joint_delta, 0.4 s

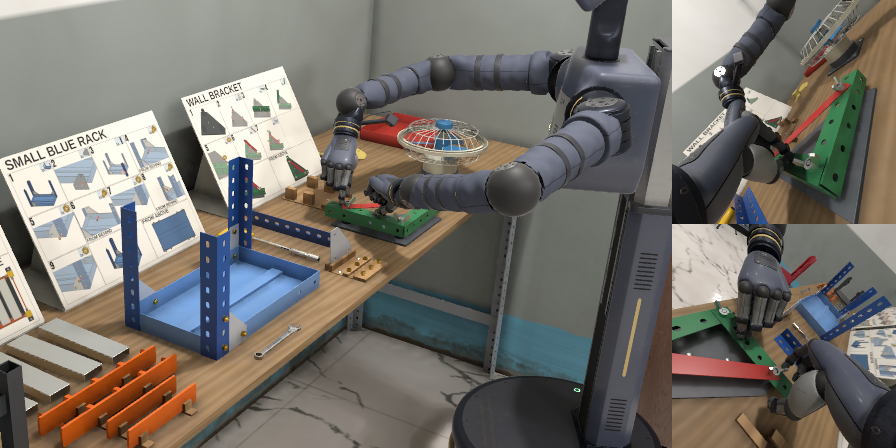R joints 82 20 -91 72 109 -52 -41, 585 24 867, 0 4 -100, 11 99 4, 30, tips 16 16 125, 16 78 126, 6 43 74, -10 40 66, -21 39 60. L joints 77 57 -104 113 118 -5 -59, 497 79 856, 33 -40 -86, -23 85 -48, 0, tips 9 -45 121, 20 -48 124, 7 -44 68, -10 -42 60, -22 -40 54. Torso joints 635. Base. Camera 465 2002 1638, 6 -92 -39, -99 -9 5

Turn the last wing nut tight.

R501562496575500500494501t500499500i499501500m500501500r500500499l500500500 L488496503493500495494500t507474486i504531481m500501498r500500498l500499499 T499 B500500500
